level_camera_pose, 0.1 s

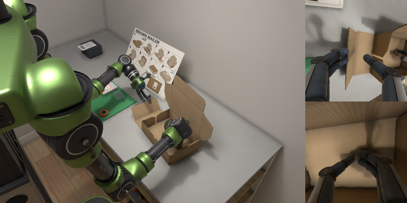R 110 1016 809, 12 97 20, 52 11 -85, 5, tips 0 -12 145, 12 11 146, -12 11 147. L -26 957 1047, 41 89 -20, 48 -39 -79, 32, tips 0 25 145, 12 -25 146, -12 -25 146. Base. Camera 1839, 0 68 73, 100 0 0
R527754452512597520552511415005t500500500i500500500m500500500 L493739512541589480548461421032t500500500i500500500m500500500 B500500500

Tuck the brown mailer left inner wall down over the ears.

R527757452512597520552511415015m500520506 L494745511543587477547457423002t500481493i500515496m500515496
